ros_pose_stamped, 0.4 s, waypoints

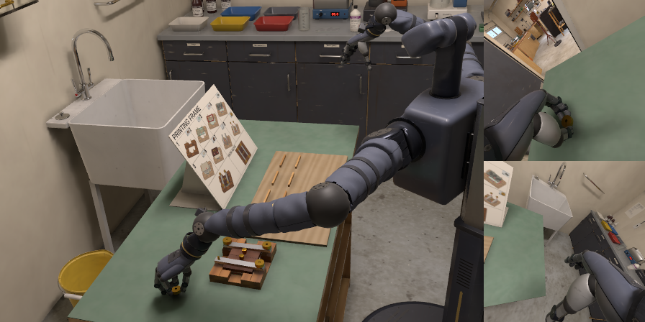R 538 -246 293, 0 0 -100, 100 0 0, 96, tips 15 -12 123, 21 106 124, 4 106 125, -13 107 122, -28 104 102. L 320 756 23, 0 1 -100, -60 -80 0, 18, tips 15 -31 124, 24 -64 126, 7 -63 125, -10 -41 57, -21 -41 52. Base. Camera -607 1228 966, 68 -54 -50, -65 -75 -8
right_pose: {position: {x: 0.5376, y: -0.2462, z: 0.2926}, orientation: {x: -0.707, y: -0.707, z: 0.000, w: 0.000}}
right_gripper: {position: 0.0960}
right_thumb: {thumb_x: 0.0149, thumb_y: -0.0120, thumb_z: 0.1231}
right_index: {index_x: 0.0211, index_y: 0.1056, index_z: 0.1242}
right_middle: {middle_x: 0.0039, middle_y: 0.1063, middle_z: 0.1253}
right_ring: {ring_x: -0.0125, ring_y: 0.1067, ring_z: 0.1216}
right_little: {little_x: -0.0281, little_y: 0.1044, little_z: 0.1022}
left_pose: {position: {x: 0.3199, y: 0.7558, z: 0.0235}, orientation: {x: -0.948, y: 0.318, z: 0.003, w: 0.002}}
left_gripper: {position: 0.0176}
left_thumb: {thumb_x: 0.0152, thumb_y: -0.0307, thumb_z: 0.1240}
left_index: {index_x: 0.0239, index_y: -0.0637, index_z: 0.1256}
left_middle: {middle_x: 0.0065, middle_y: -0.0630, middle_z: 0.1252}
left_ring: {ring_x: -0.0095, ring_y: -0.0410, ring_z: 0.0573}
left_little: {little_x: -0.0215, little_y: -0.0410, little_z: 0.0523}
base: {forward: 0.0000, left: 0.0000, turn_left: 0.000}

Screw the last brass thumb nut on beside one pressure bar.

right_pose: {position: {x: 0.5371, y: -0.2467, z: 0.2926}, orientation: {x: -0.707, y: -0.707, z: 0.000, w: 0.000}}
left_pose: {position: {x: 0.3195, y: 0.7510, z: 0.0671}, orientation: {x: -0.947, y: 0.322, z: 0.004, w: -0.002}}
left_gripper: {position: 0.0026}
left_thumb: {thumb_x: 0.0162, thumb_y: -0.0397, thumb_z: 0.1221}
left_index: {index_x: 0.0229, index_y: -0.0576, index_z: 0.1236}
left_middle: {middle_x: 0.0065, middle_y: -0.0580, middle_z: 0.1232}
left_ring: {ring_x: -0.0105, ring_y: -0.0420, ring_z: 0.0563}
left_little: {little_x: -0.0212, little_y: -0.0411, little_z: 0.0521}
base: {forward: 0.0000, left: 0.0001, turn_left: 0.000}
